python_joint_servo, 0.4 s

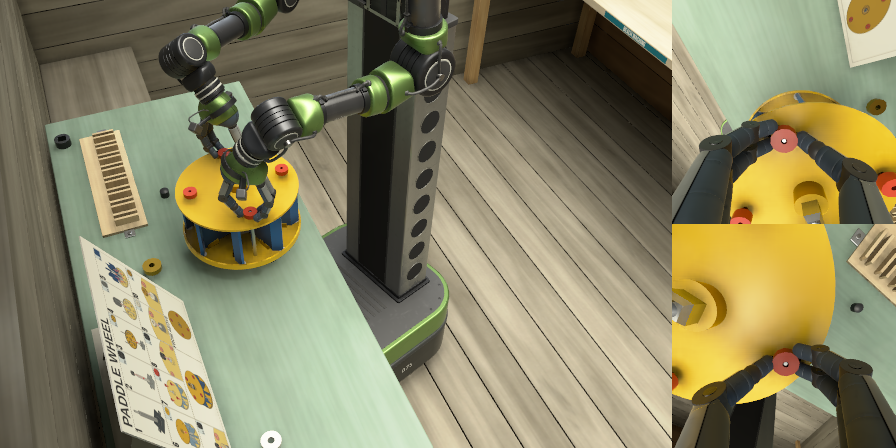R joints -21 -7 105 40 -97 95, 366 -37 187, 0 0 -100, 37 -93 0, 19, tips 0 -19 145, 12 18 146, -12 18 146. L joints -4 -12 110 26 -68 137, 431 152 187, -1 1 -100, 72 -70 -1, 20, tips 0 21 145, 12 -15 146, -12 -18 147. Torso joints 816. Base. Camera 978 1082 1230, -45 -54 -71, -77 64 -1
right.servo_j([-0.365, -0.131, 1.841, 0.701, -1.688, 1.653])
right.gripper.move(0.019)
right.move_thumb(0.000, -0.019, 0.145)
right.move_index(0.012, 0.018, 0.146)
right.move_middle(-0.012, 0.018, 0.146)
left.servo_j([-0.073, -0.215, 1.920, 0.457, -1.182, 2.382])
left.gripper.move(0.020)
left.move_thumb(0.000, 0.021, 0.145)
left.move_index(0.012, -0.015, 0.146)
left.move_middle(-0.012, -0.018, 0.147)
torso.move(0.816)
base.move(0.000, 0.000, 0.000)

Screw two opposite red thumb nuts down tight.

right.servo_j([-0.474, -0.288, 1.979, 0.340, -1.074, 2.600])
right.gripper.move(0.003)
right.move_thumb(0.000, -0.004, 0.139)
right.move_index(0.012, 0.008, 0.142)
right.move_middle(-0.012, 0.007, 0.142)
left.servo_j([-0.005, -0.044, 1.753, 0.704, -1.820, 1.493])
left.gripper.move(0.004)
left.move_thumb(0.000, 0.008, 0.140)
left.move_index(0.012, -0.006, 0.143)
left.move_middle(-0.012, -0.007, 0.143)
